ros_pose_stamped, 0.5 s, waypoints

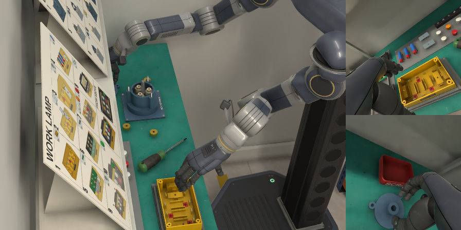R 580 -316 837, -1 0 -100, 90 -44 -1, 39, tips 15 19 124, 23 72 126, 6 72 125, -10 40 66, -21 39 59. L 426 247 939, 0 0 -100, -100 0 0, 96, tips 15 12 123, 21 -106 124, 4 -106 125, -13 -107 122, -28 -104 102. Base. Camera 794 1168 2146, -21 -68 -70, -96 27 3
right_pose: {position: {x: 0.5803, y: -0.3161, z: 0.8372}, orientation: {x: -0.849, y: -0.528, z: 0.004, w: 0.003}}
right_gripper: {position: 0.0386}
right_thumb: {thumb_x: 0.0150, thumb_y: 0.0187, thumb_z: 0.1243}
right_index: {index_x: 0.0233, index_y: 0.0723, index_z: 0.1255}
right_middle: {middle_x: 0.0061, middle_y: 0.0722, middle_z: 0.1251}
right_ring: {ring_x: -0.0099, ring_y: 0.0400, ring_z: 0.0656}
right_little: {little_x: -0.0213, little_y: 0.0389, little_z: 0.0593}
left_pose: {position: {x: 0.4257, y: 0.2468, z: 0.9391}, orientation: {x: 0.707, y: -0.707, z: 0.000, w: 0.001}}
left_gripper: {position: 0.0960}
left_thumb: {thumb_x: 0.0151, thumb_y: 0.0120, thumb_z: 0.1231}
left_index: {index_x: 0.0211, index_y: -0.1057, index_z: 0.1242}
left_middle: {middle_x: 0.0040, middle_y: -0.1062, middle_z: 0.1253}
left_ring: {ring_x: -0.0125, ring_y: -0.1069, ring_z: 0.1216}
left_little: {little_x: -0.0281, little_y: -0.1044, little_z: 0.1022}
base: {forward: 0.0000, left: 0.0000, turn_left: 0.000}

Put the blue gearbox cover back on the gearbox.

right_pose: {position: {x: 0.5812, y: -0.3162, z: 0.8239}, orientation: {x: -0.849, y: -0.528, z: 0.003, w: 0.001}}
right_gripper: {position: 0.0377}
right_thumb: {thumb_x: 0.0150, thumb_y: 0.0208, thumb_z: 0.1241}
right_index: {index_x: 0.0233, index_y: 0.0727, index_z: 0.1252}
right_middle: {middle_x: 0.0061, middle_y: 0.0728, middle_z: 0.1250}
right_ring: {ring_x: -0.0099, ring_y: 0.0402, ring_z: 0.0663}
right_little: {little_x: -0.0209, little_y: 0.0394, little_z: 0.0591}
left_pose: {position: {x: 0.4255, y: 0.2474, z: 0.9390}, orientation: {x: 0.707, y: -0.707, z: -0.001, w: 0.000}}
base: {forward: -0.0001, left: 0.0001, turn_left: 0.000}
